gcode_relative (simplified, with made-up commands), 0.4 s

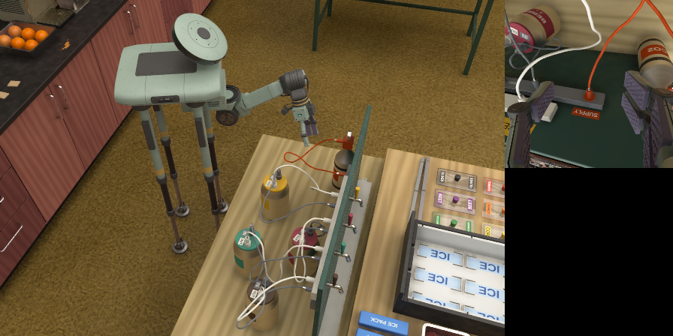R 558 -418 446, 22 -33 -92, 37 90 -24, 80. Base. Camera 326 -1790 1822, 0 67 -75, 100 -5 -4

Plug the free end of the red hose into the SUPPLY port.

G91 G1 X-13.2 Y6.7 Z11.1 A4.0 B0.7 C0.3 S80.0
